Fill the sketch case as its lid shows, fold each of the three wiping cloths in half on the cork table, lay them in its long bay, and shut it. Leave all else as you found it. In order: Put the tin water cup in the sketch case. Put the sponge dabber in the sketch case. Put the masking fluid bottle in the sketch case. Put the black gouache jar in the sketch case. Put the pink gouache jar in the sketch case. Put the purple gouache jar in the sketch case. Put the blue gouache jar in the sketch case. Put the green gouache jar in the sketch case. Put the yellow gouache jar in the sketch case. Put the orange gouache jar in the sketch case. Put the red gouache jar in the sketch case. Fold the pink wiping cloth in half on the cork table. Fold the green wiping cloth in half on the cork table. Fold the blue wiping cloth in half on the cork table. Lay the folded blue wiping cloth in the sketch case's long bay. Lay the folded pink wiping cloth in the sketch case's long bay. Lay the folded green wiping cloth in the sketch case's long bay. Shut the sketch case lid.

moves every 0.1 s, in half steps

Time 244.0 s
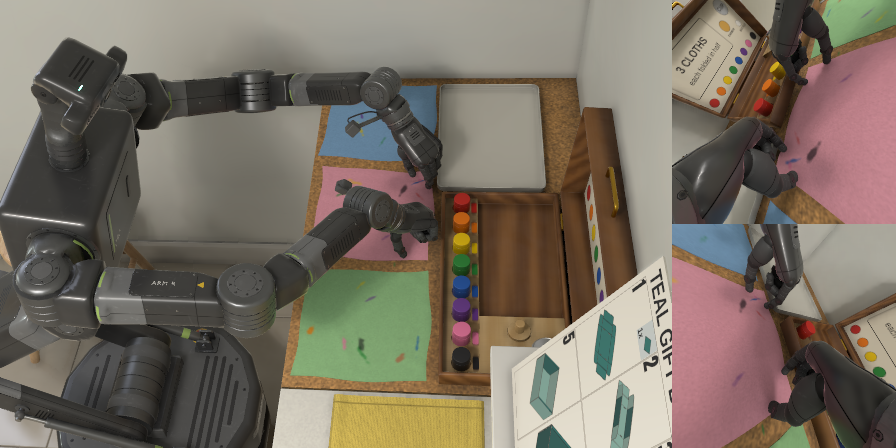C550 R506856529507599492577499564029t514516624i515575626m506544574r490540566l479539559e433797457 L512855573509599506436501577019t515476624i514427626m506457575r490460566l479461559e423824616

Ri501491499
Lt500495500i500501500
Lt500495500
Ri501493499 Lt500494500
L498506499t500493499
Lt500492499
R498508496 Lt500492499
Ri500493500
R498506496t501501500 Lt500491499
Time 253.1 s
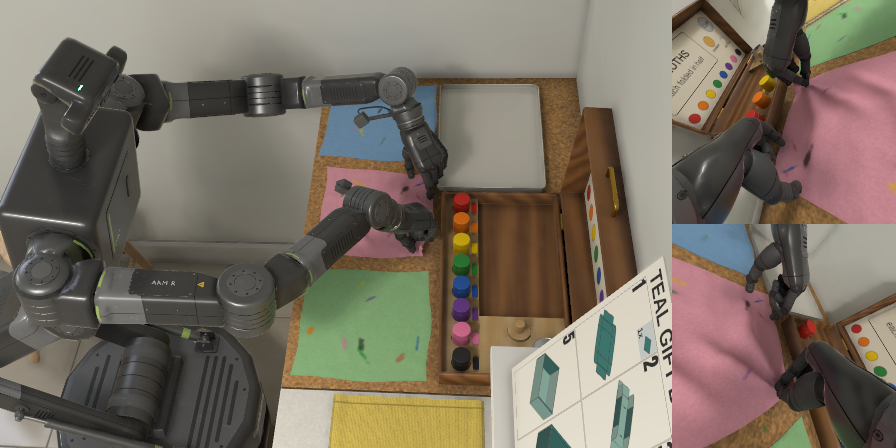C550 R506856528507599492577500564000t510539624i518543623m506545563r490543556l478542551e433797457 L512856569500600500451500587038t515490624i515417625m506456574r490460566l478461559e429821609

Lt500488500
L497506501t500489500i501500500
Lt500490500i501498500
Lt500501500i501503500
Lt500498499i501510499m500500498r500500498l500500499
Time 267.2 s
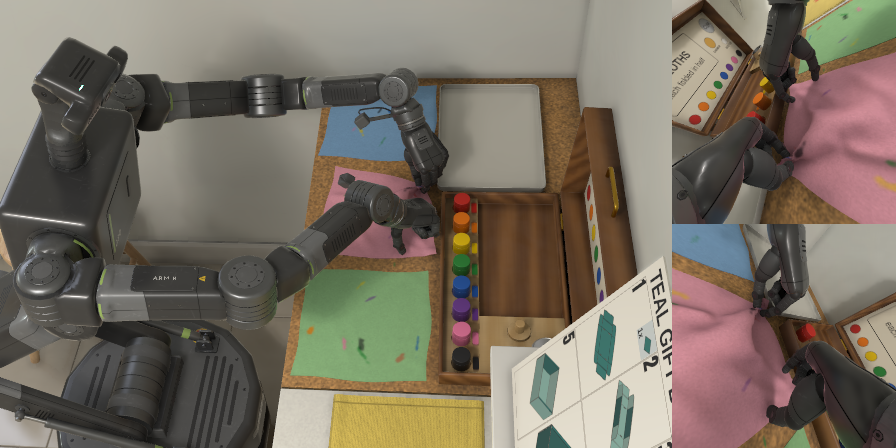C550 R507856531507599492579500561036t515510624i515578626m506544574r490540566l478539559e434797461 L512856568501600499451501587000t516461623i516442625m507456565r490458557l478459552e429821609

hold
Ri500494500
Ri500494500
Ri500493500
Ri500492500
Ri501492499
Ri501490499
Ri501489499
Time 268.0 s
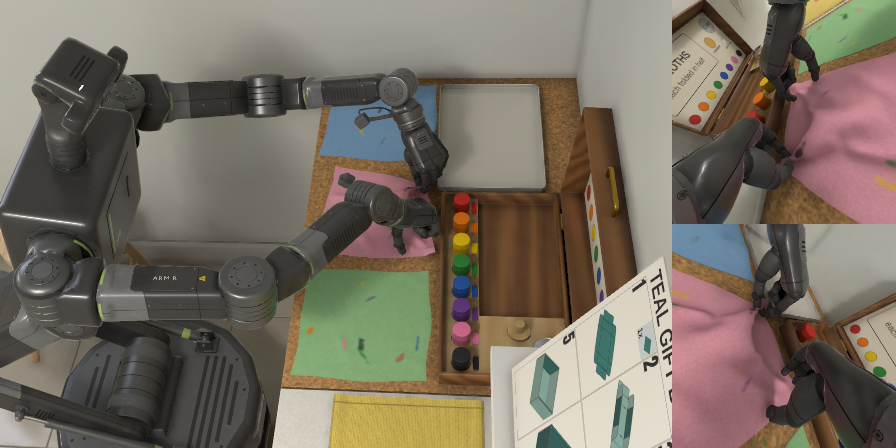C550 R507856531507599492579500561033t515510625i515572626m506544574r490540566l478539559e434797461 L512856568501600499451501587000t516461623i516442625m507456565r490458557l478459552e429821609

Ri500492500
Ri500492500
Ri501490499
Ri501488499
Ri502487499
hold
Ri502486498
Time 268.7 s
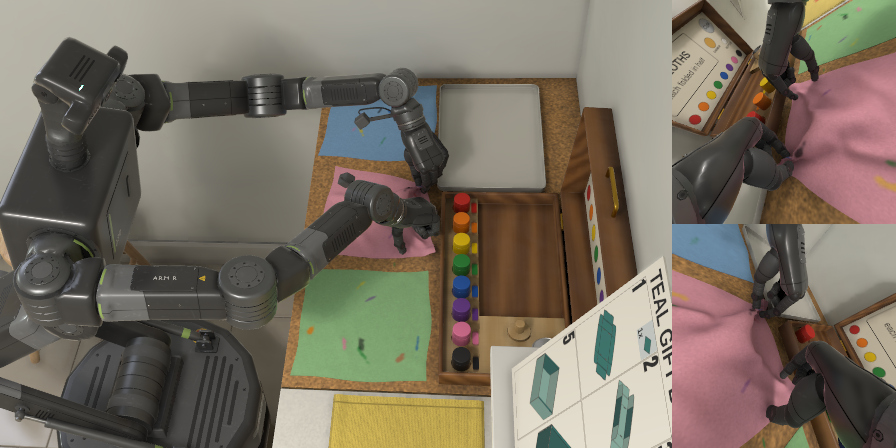C550 R507855532507599492579499561031t515510625i514568628m506544574r490540566l478539559e434797461 L512856568501600499451501587000t516461623i516442625m507456565r490458557l478459552e429821609

Ri502485498
R494506494i502485498
Ri502486498
Rt501503499i502488497
Rt501509499i503484495m500500498r500500499l501500499
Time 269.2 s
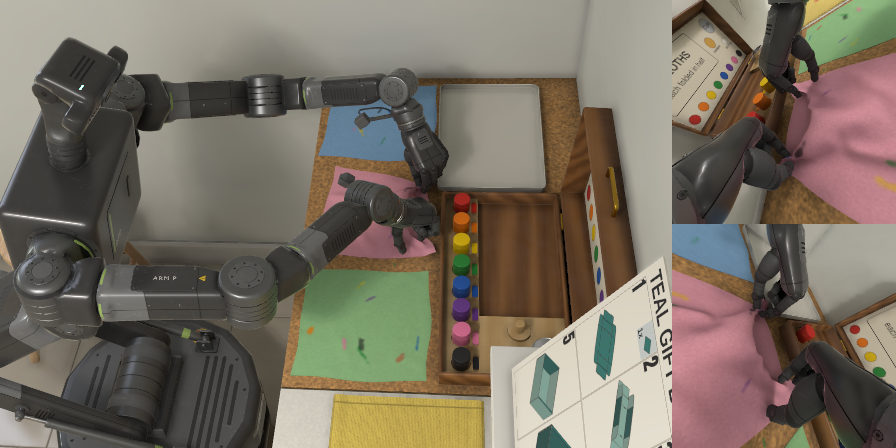C550 R507856531507599492579499561024t515511624i516556627m506544574r490540566l478539559e434797461 L512856568501600499451501587000t516461623i516442625m507456565r490458557l478459552e429821609

Rt501511499i503484495m500500497r500500497l501500497
Rt500511500i501490497m500500497
Rt500511500i500497499m500500497r500500497
Rt500511499m500500497r500500497l501500497
R498498499500500500500t500505500i499505502m500500503r500500503l500500503 L498498499500500500500
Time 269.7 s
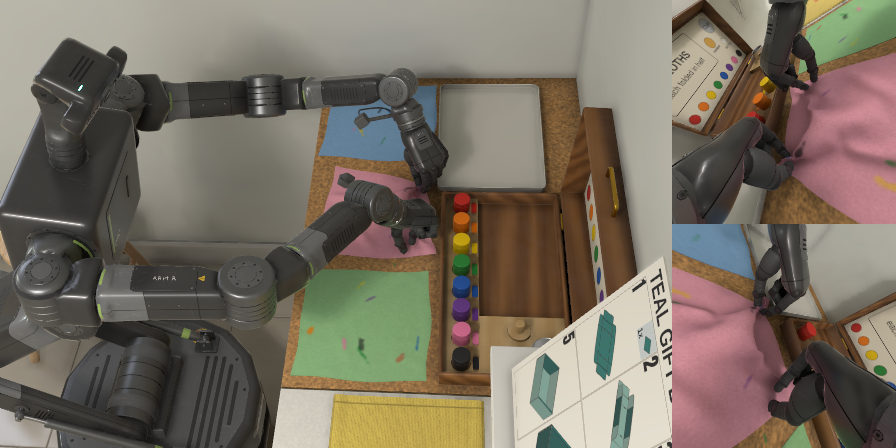C550 R507856531506599491579501561010t515518624i518541622m506544570r490540562l479539556e434797461 L512856568501600499451501587000t516461623i516443625m507456565r490458557l478459552e429821608

Rt500510499i500501500m500500503r500500503l500500502
Rt500510499i500498499m500500499r500501500l500501500
Rt501510499r500500497l501500497 Li500504499
Rt501507499r500500497l501500497
Rt500505499m500500497r500500497l500500498
Rm500500497r500500497l500501498
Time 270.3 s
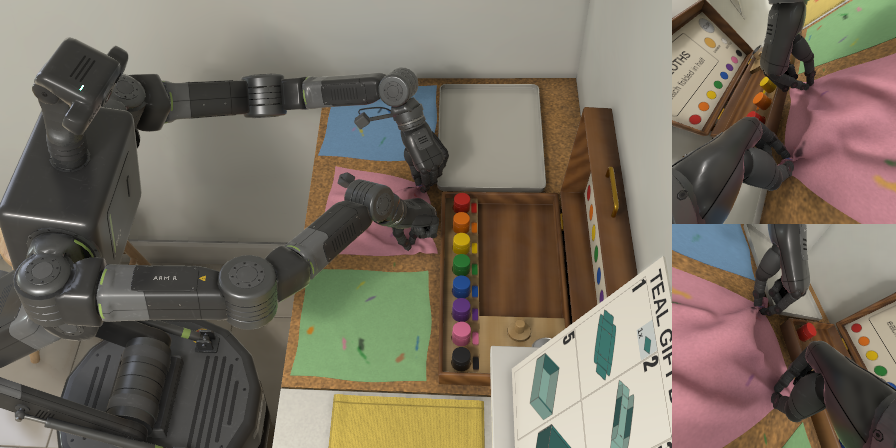C550 R507856531506599491579501561000t515528623i518541622m506544569r490540561l479539555e434797461 L512856568501600499451501587000t515461623i516444624m507456565r490458557l478459552e429821609

Rm500500497
R498496499t501501500i500502501r500500499
R498492499t500494501i498517505m500500502r500500502l500500502
R497484498t500485501i497532505m500500506l500499504
R495474497502500501500t500482501i497537502m500499507r500501505l500499503
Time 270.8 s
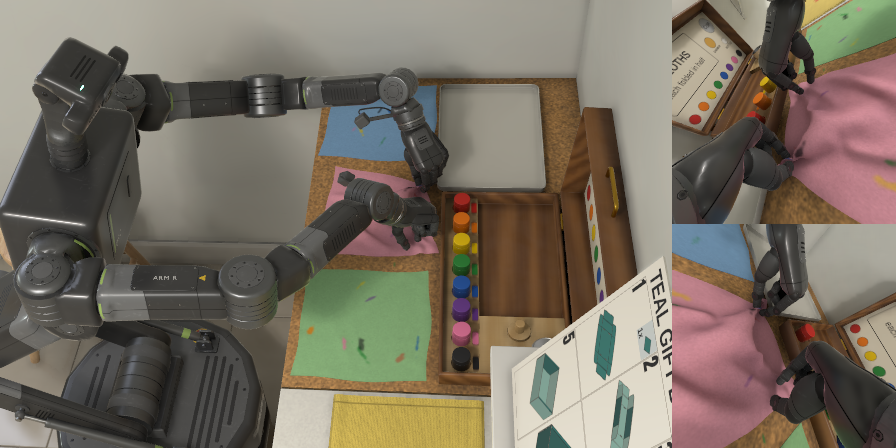C550 R506854531506599491579501561017t515520624i516561627m506544570r490540561l479539556e434796461 L512856568501600499451501587000t515461623i516444624m507456565r490458557l478459552e429821609

R493468496503502502500m500500506
R490470493507502504500i499516498m500500502r500501503l500500502
R487472494509504504500m500501501r500500502
R486474493511504505500
R486474493510504507500m500500501l501500502
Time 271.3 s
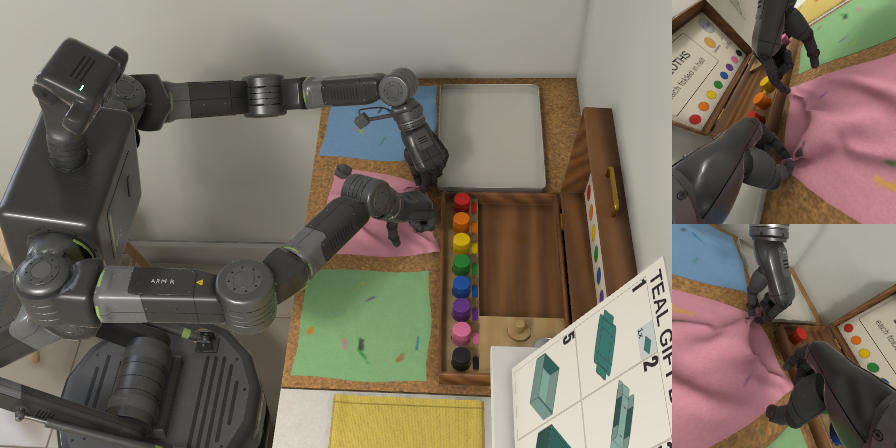C550 R504848530503600497581500559039t515510624i515583625m506544574r490541565l478539559e434794456 L512856568501600499451501587000t515461623i516444624m507456565r490458557l478459552e429821609

R487480494508502505500
R491486496
hold
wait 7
Ri500501500
Rt500495501i502506501m499501510
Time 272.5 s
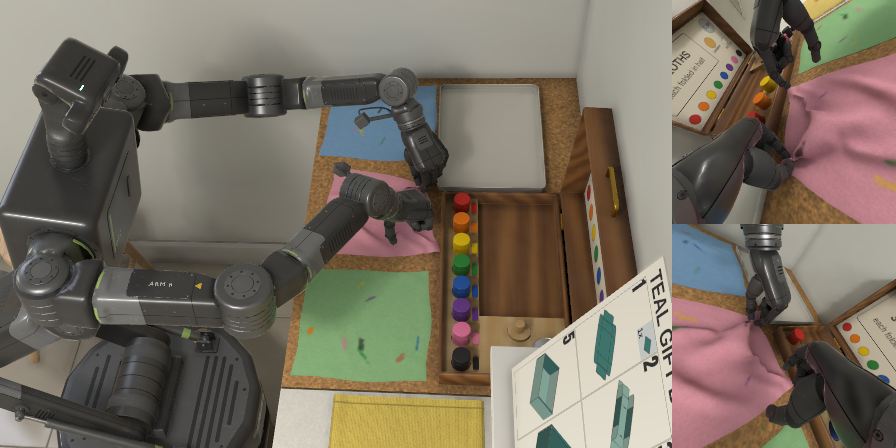C550 R503846530501600500581500559039t515510624i515584625m506543575r490541566l479539560e434793454 L512856568501600499451501587000t515461623i516444624m507456565r490458557l478459552e429821609

Rt500488501i505511501m498511531
Rt500481499i506518499m499540547
Rt500483498i506516498m500553540
Ri505510498m502550520
Ri503504499m502530503
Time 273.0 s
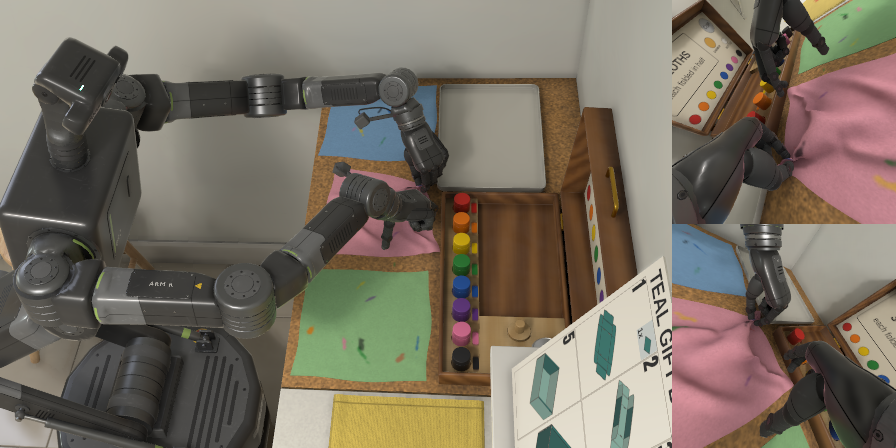C550 R503846530501600500581500559095t515489623i522605625m505593626r490541566l479539560e434793454 L512856568501600499451501587000t515461623i516444624m507456565r490458557l478459552e429821609

hold
Rm500505499
Rt500504501i500491501m500494500
Rt500510501i500486501m500487500
Rt500513501i500486501
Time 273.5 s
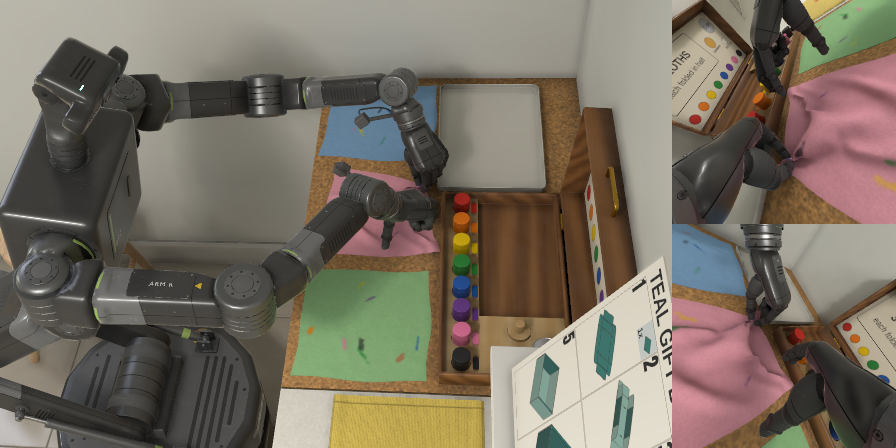C550 R503846530501600500581500559091t515492624i524597625m506599625r490541566l479539560e434793454 L512856568501600499451501587000t515461623i516444624m507456565r490458557l478459552e429821609

Rt500513500i500488500m500488500
Rt500511500i500488500m500488500
Rt500512500i500490500m500488500
Rt500505500i500499500m500498500l500500499
Rt500501500i500499500m500499500
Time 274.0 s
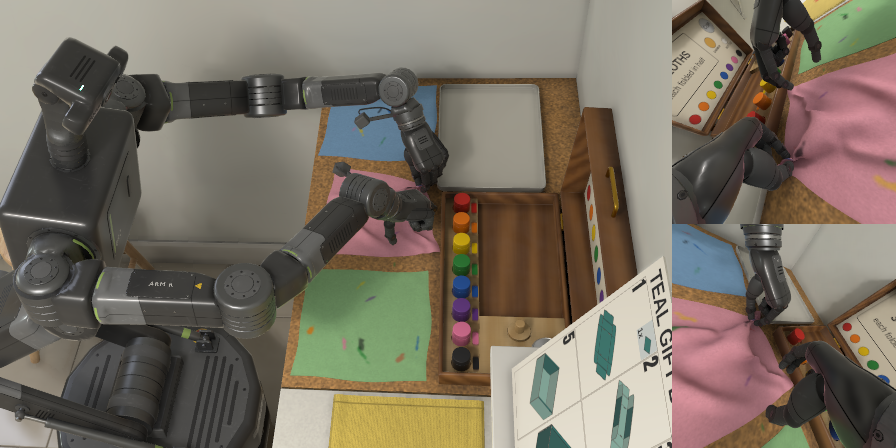C550 R503846530501600500581500559057t515511624i524582626m506583625r490541566l479539560e434793454 L512856568501600499451501587000t515461623i516444624m507456565r490458557l478459552e429821609

Rt500503500i500499500m500498500
Ri500497500
Rt499501500i500499500m500499500
Rt500501500i500499500m500499500
Rt500505500i500497500m500497500r500500499
Rt500501500i500499500m500499500r500500501
Rt500501500r500500501l500500501
Ri500501500
R498500499i500501500
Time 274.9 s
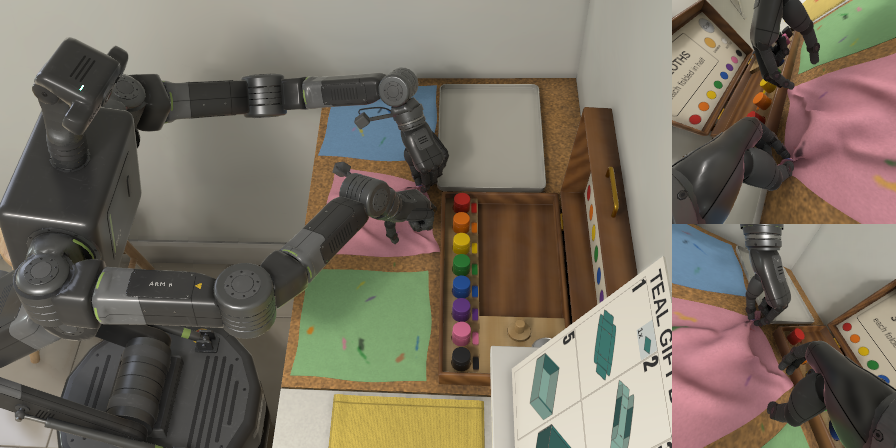C550 R503846530501600500581500559050t515514625i524579626m506580625r490541566l479539560e434793454 L512856568501600499451501587000t515461623i516444624m507456565r490458557l478459552e429821609

R498502499502500501500
R500504500
R502506501
R502506504
R503508502
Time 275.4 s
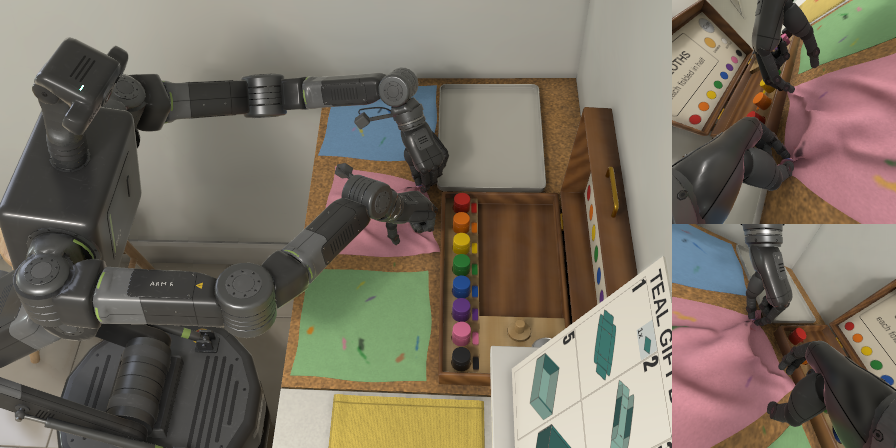C550 R504848531500600500581500559051t515514625i524579626m506580625r490541566l479539560e434794455 L512856568501600499451501587000t515461623i516444624m507456565r490458557l478459552e429821609

R502508501500502500500
R502510501
R503510502
R506512502
R505514503
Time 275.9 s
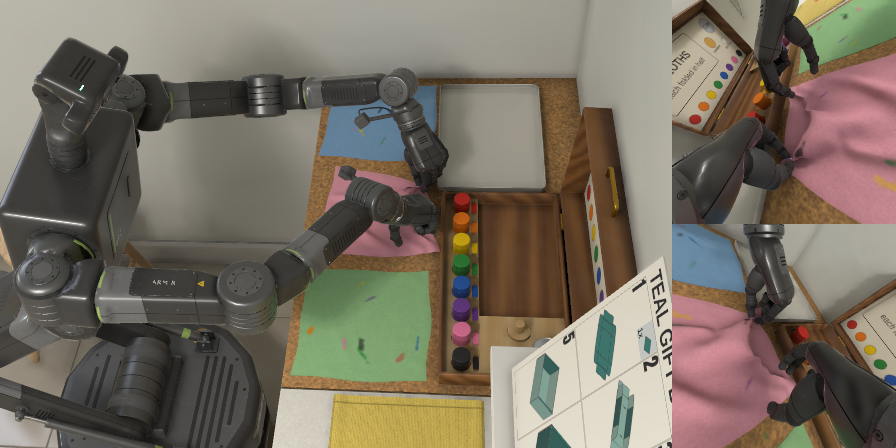C550 R505851531500600500581500558051t515514625i524579626m506580625r490541566l479539560e434796457 L512856568501600499451501587000t515461623i516444624m507456565r490458557l478459552e429821609

R504514501
R502512501
R501510498500500500500
R500508500
R498508499
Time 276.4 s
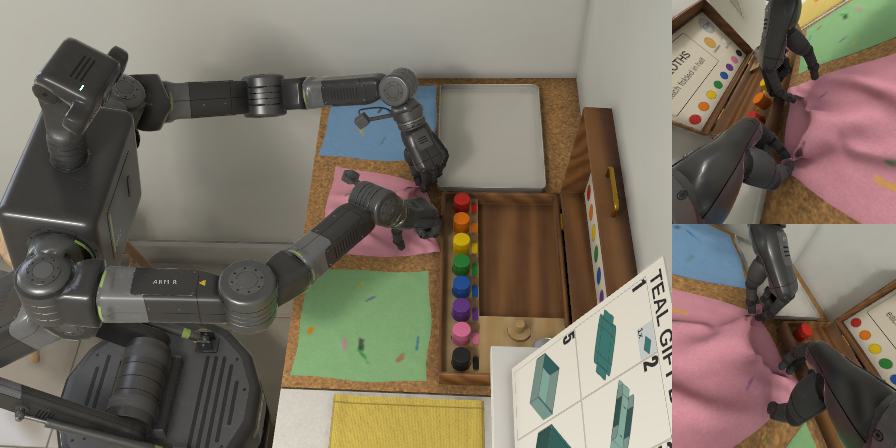C550 R506854532500600500581500558051t515514625i524579626m506580625r490541566l479539560e434798459 L512856568501600499451501587000t515461623i516444624m507456565r490458557l478459552e429821609

R497506501
hold
hold
hold
R497500498
R497502498
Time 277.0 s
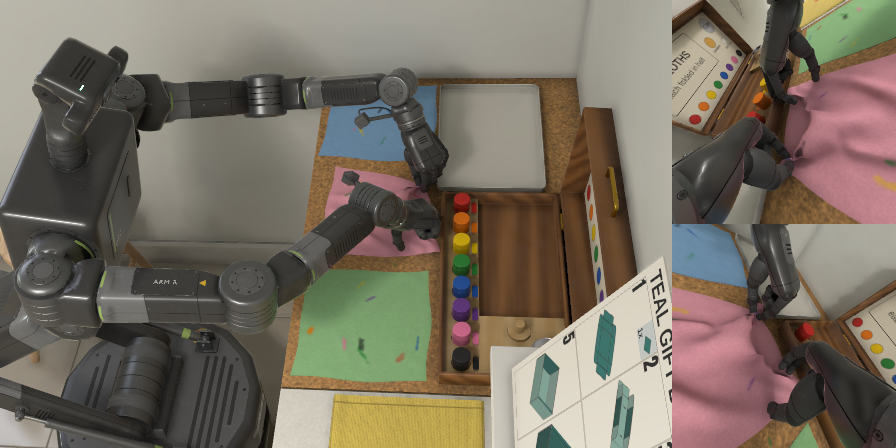C550 R506855532500600500581500558051t515514625i524579626m506580625r490541566l479539560e433798459 L512856568501600499451501587000t515461623i516444624m507456565r490458557l478459552e429821609

R498504496
R499504497
R498506499
R497508498
hold
hold
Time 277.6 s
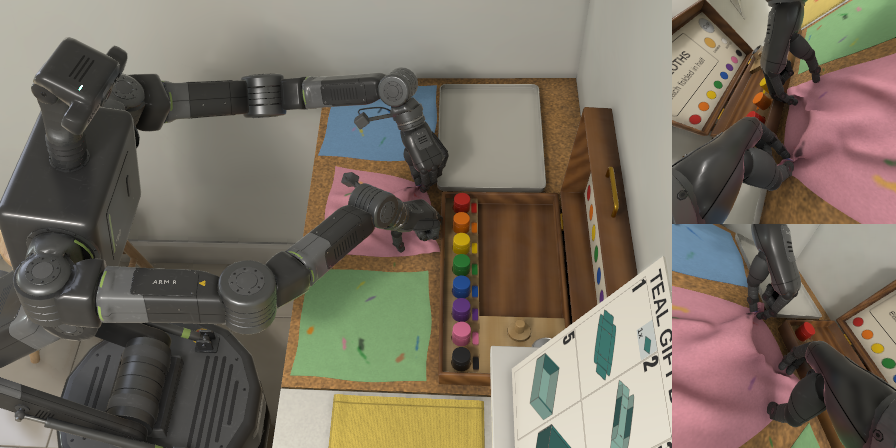C550 R506856532500600500581500558051t515514624i523579626m506580625r490541566l479539560e433799460 L512856568501600499451501587000t515461623i516444624m507456565r490458557l478459552e429821609

hold
R498506496t499500500i500501500
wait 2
Rt500505500i500495500m500495501
hold
R497504498m500495500
Rt500505500i500494500m500499500
Rt500505500
R498506496
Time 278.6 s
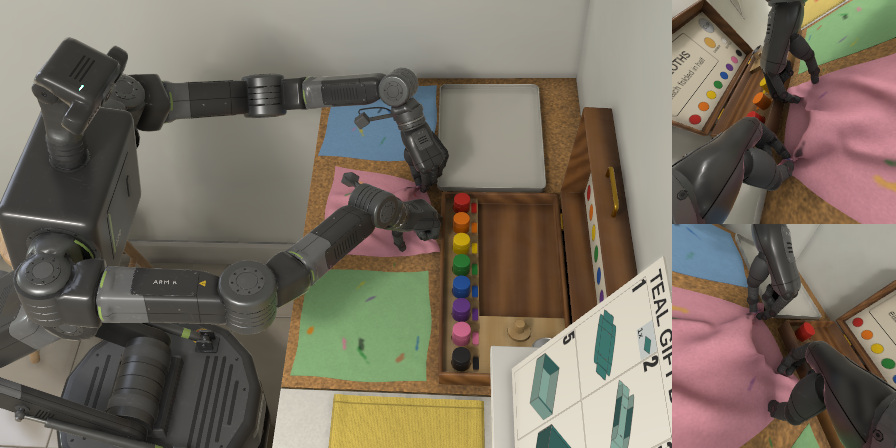C550 R506855532500600501581500558044t515517625i523572626m506579626r490541566l479539560e433799459 L512856568501600499451501587000t515461623i516444624m507456565r490458557l478459552e429821609

Rt500505500
Rt500506500m500499500
Rt500508499i500496499m500497499r500500499l500500499
Rt501516497i500492498m500492498r500500497l500500497
R497504498t501523494i499489497m500489497l501500497
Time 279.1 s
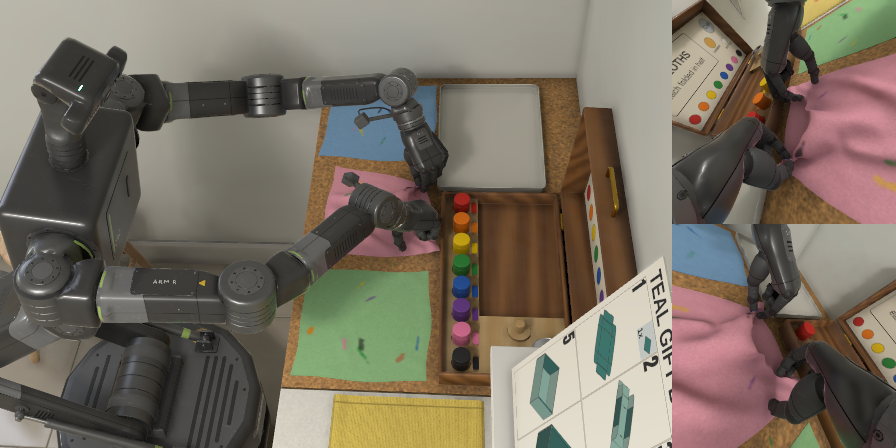C550 R506856532499600500581500558034t516521624i523565624m506574624r490541565l478539558e433799460 L512856568501600499451501587000t515461623i516444624m507456565r490458557l478459552e429821609

R498504499t501523495m500491498r500500497
Ri499494499m500494499r500500497l501501497
Rt499488503i501510502m500501502r500500502l500500502
R495502497i501513503m500503503r500500502l500500502
R497498498i502515503l500500502 L497496498
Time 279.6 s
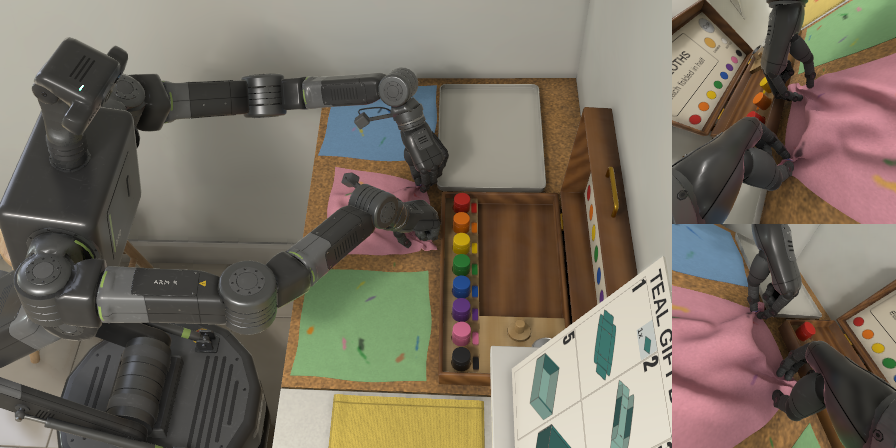C550 R506856532500600501581500558023t515529623i523567625m506569624r490540565l479539558e433799460 L512856568501600499451501587000t515461623i516444624m507456565r490458557l478459552e429821609

R498498499t499491502i501512502r500500502l500500502
Rt500493501m500503501
Rt500495501i501507501
Rm500502501
Ri501504501m500502501
Rt500501500i501500500m500499500
Rt500505500i500494500m500495500
R497504498i500493499
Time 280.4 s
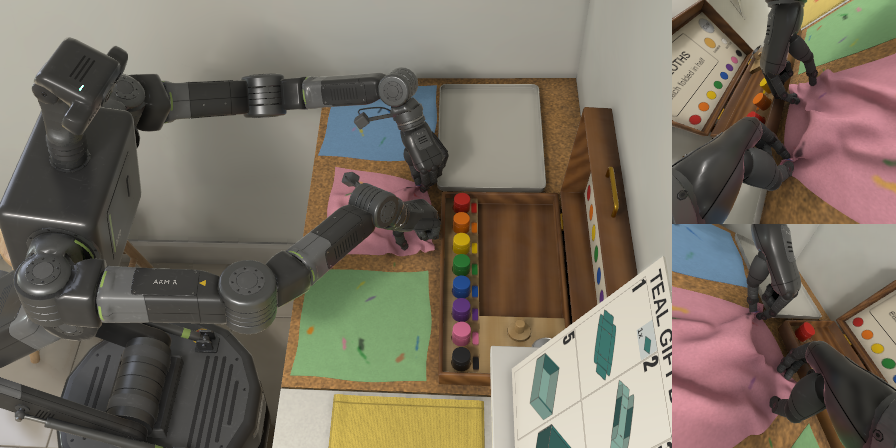C550 R506856532500600501581500558034t515522625i524573626m506570626r491540566l479539560e433799460 L512855568501600499451501587000t515461623i516444624m507456565r490458557l478459552e429821609

R497504498t500506500i499493500m500494500 L498498499
Rt500506500i499493500m500494500
R497506498i500495500
Rt500503499i500498499m500498499
Rt501511497i500495498m500494498r500500499l500500499
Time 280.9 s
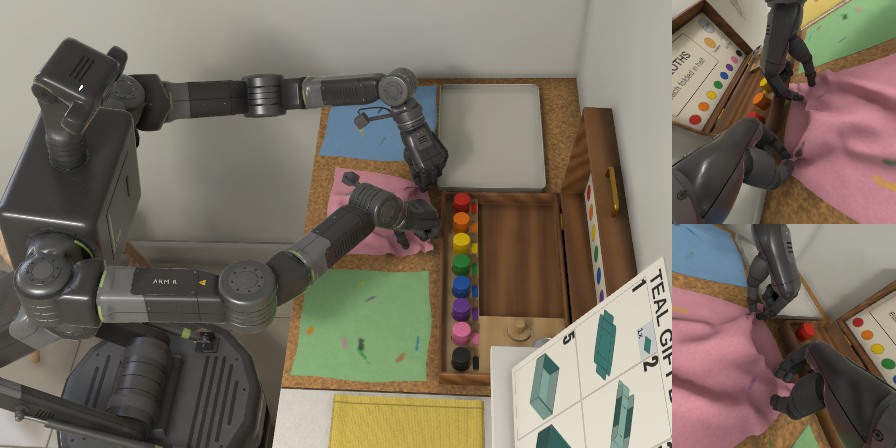C550 R506855532500600500581500558024t515525625i524563626m506565626r491540566l479539560e433799460 L512855568501600499451501587000t515461623i516444624m507456565r490458557l478459552e429821609

Rt502519495i499492498m499491497r500500497l500500497
Rt502524493i499490497m499490496l501500497
R498502499r500500497
Rt501507498i499497499m500496498r499500497l501501497
R496502495t500501500i500499500m500498500
